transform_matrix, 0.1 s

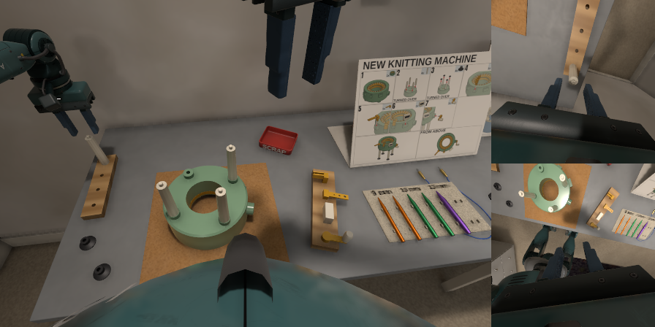R 340 -53 423, -2 -2 -100, 56 -83 1, 38. L 582 420 143, -2 1 -100, -18 98 1, 42. Base. Head 0 49. Camera 107 0 552, 66 0 -75, 0 -100 0
right matrix: 0.831 0.555 -0.021 0.340 0.555 -0.832 -0.020 -0.053 -0.028 0.005 -1.000 0.423; gripper: 0.038
left matrix: -0.984 -0.179 -0.018 0.582 -0.179 0.984 0.007 0.420 0.016 0.010 -1.000 0.143; gripper: 0.042
base: 0.000 0.000 0.000
head: -0.001 0.854

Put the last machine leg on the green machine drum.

right matrix: 0.831 0.555 -0.021 0.341 0.555 -0.832 -0.020 -0.053 -0.029 0.005 -1.000 0.423
left matrix: -0.984 -0.178 -0.019 0.580 -0.179 0.984 0.007 0.419 0.017 0.011 -1.000 0.117; gripper: 0.038
